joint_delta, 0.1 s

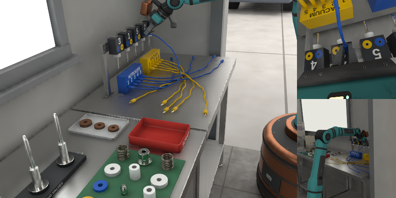R joints -24 13 84 -15 42 23, 877 327 1015, 67 11 -74, -16 99 0, 13. Camera 92 1572 1349, 49 -76 -44, -85 -52 -6

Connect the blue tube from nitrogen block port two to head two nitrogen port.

R500499500500501500511
